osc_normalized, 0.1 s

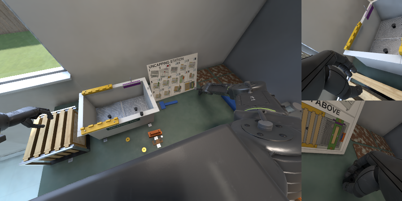R 472 -600 14, 0 0 -100, 71 -71 0, 9, tips 13 27 104, 20 47 105, 5 51 105, -8 34 53, -17 33 48. L 423 358 296, 0 0 -100, -82 57 0, 27, tips 12 -20 105, 20 -59 105, 5 -59 105, -8 -34 56, -17 -33 50. Base. Head -19 57. Camera 119 -23 717, 51 -18 -84, -33 -94 0

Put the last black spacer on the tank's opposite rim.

[0.001, 0.001, 0.040, 0.000, 0.000, 0.000, 1.00, 0.000, 0.000, 0.000, 0.000, 0.000, 0.000, 0.000, 0.000, 0.000, 0.000, 0.000, -0.006, 0.000, 0.000, 0.000, 0.000, 0.000, 0.000, 0.000, 0.000, 0.000, 0.33, 0.000, 0.000, 0.000, 0.000, 0.000, 0.000, 0.000, 0.000, 0.000, 0.000, 0.000, 0.000, 0.000, 0.000, 0.000, 0.000, 0.000, 0.000, 0.000, 0.000]
